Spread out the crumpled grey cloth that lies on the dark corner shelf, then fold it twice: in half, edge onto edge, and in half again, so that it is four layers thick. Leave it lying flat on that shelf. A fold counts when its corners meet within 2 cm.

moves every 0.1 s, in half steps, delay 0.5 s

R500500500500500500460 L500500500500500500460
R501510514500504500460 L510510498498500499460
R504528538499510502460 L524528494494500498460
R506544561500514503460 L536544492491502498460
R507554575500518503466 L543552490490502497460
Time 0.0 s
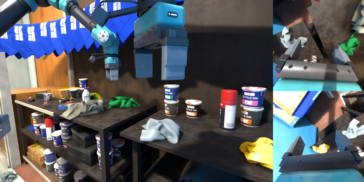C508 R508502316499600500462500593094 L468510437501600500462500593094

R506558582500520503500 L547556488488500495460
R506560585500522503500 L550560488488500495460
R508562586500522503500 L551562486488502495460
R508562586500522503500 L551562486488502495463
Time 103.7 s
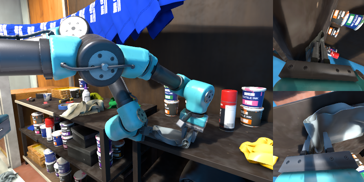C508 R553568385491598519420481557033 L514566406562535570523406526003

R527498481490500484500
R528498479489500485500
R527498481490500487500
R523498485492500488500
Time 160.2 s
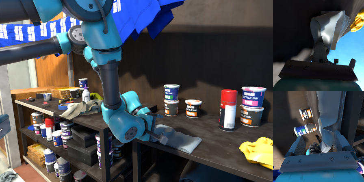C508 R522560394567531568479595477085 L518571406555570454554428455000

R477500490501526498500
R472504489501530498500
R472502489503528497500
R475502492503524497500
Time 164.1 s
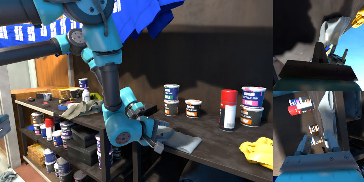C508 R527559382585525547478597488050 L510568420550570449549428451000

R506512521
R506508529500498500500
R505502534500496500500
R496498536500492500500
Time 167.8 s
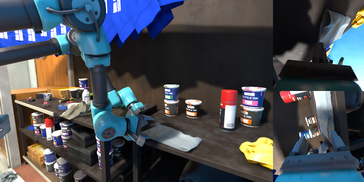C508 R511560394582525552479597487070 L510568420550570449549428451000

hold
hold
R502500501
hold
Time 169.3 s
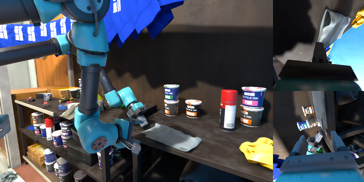C508 R501560385571524566482597484070 L510568420550570449549428451000

R490514502497492503500 L503512500
R497504500
hold
hold
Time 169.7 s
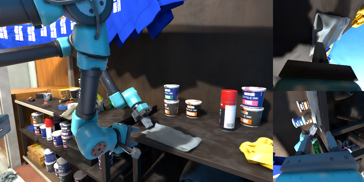C508 R497565384563528572481596479042 L517568416549570447548428449000

hold
hold
hold
hold
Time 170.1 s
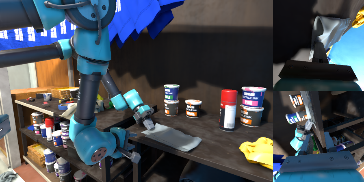C508 R494569385558531576481595476036 L518570415549569447547428449000

hold
L495504493499496502500
L488504487497492500500
L483504480497488500500
L480504477499486502500
L480504477502486501500
L481504476503486503500
L481504476503486503500
L480504475502488501500
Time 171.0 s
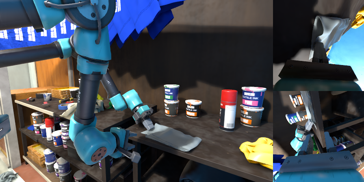C508 R494569385558531576481595476036 L517570414551568447548427452000

L482504474500488503500
L482504474500486503500
L484504473502488501500
L484504476502488501500
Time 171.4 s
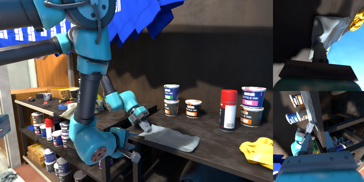C508 R494569385558531576481595476036 L514570410556568453553427457000

L487504481502490501500
hold
hold
hold
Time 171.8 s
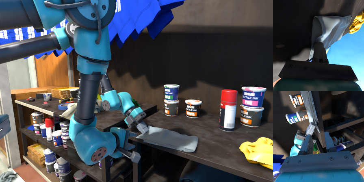C508 R494569385558531576481595476036 L510570405560569459557427462000

R509510508507496495500
R518518518512490492500
R525520526512490492500
R527512533512494492500
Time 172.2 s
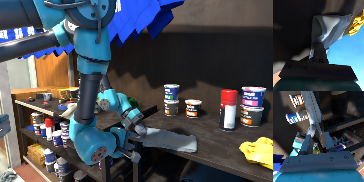C508 R494569385558531576481595476036 L508570401563569464559427465000

R524508531508496494500
R519502524505498497500
R508500512
hold
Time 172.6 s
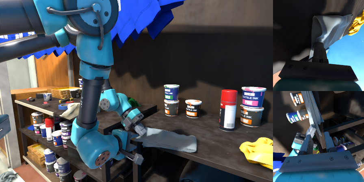C508 R496571387556526579485597479036 L508570401563569464560428465000

L498504499
hold
R502500501500500500464
hold
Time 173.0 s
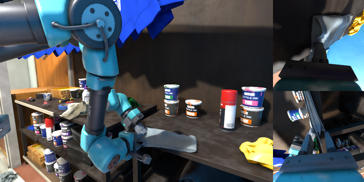C508 R501573393554518582490598485036 L508570401563569464560428465000

hold
R502498501
hold
hold
R500500500
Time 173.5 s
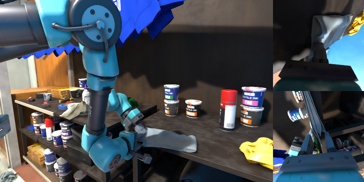C508 R502573394554518582490598486034 L508570401563569464560428465000

hold
hold
hold
L491494508500502503500
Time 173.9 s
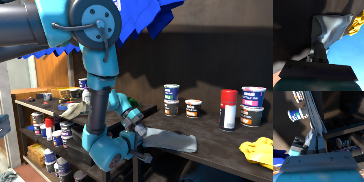C508 R502572394554517582490598486003 L508570401563569464560428465000

R500498500 L483484520
R502496501 L474484536498500499500
R503490503 L469492545495500493500
R509474505500498500500 L476496543495500490500
R513458509 L487496534495502493500
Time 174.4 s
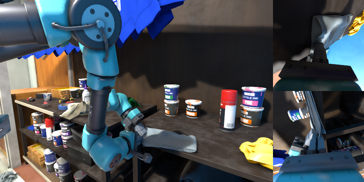C508 R502572394554517582490598486003 L508570401562569463560428465000

R519448511501496498500 L498498524497502495500
R519446511500496500500 L503500518497502495500
R518450510500496500500 L505498510
R513460509 L502498510500500497500
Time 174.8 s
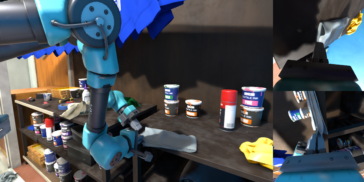C508 R502570394554518582490598486003 L502568409564567462558426467000

R509478505 L503500505498500499500
hold
L500500500
hold
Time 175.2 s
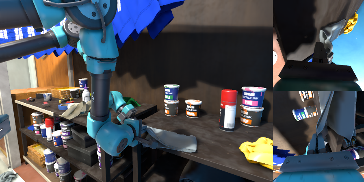C508 R506559396552517584490598486003 L502567414566563459554422467000

L498498499500500497540
L498492496497498492540
L496484489492498485540
L493482486489498482540
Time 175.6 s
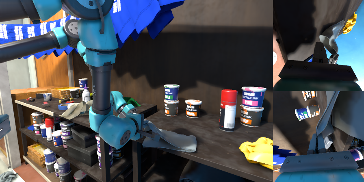C508 R508555397551517584491599486003 L502567415566562459554422468000

L493480486489498480540
L495478488489498480540
L493480486489496480540
L495484488489496482540
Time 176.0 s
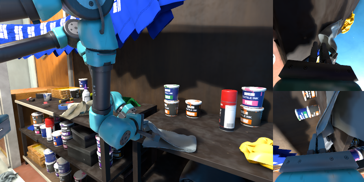C508 R508555397551517584491599486003 L502566414569559458550419470014

L496488489492498488537
L501492493495500493500
L505498494
L512500492
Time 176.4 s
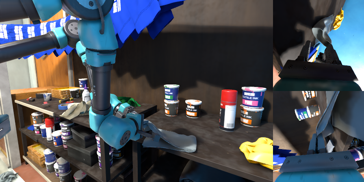C508 R508555397551517584491599486003 L500561411578544455538410478050

L516500487
L524500481
L534502476
L538502474
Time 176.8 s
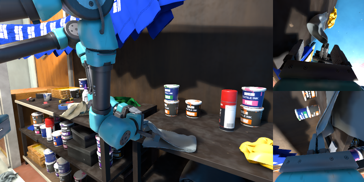C508 R508555397551517584491598486003 L500559409581535454531406483086

L535500475
L531500476
L525500480
L515500489
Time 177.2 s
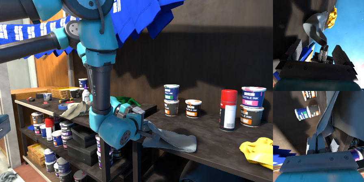C508 R508555397551517584491599486003 L504559406581535453531406483092

hold
hold
L500500500
R498502499 L502500501
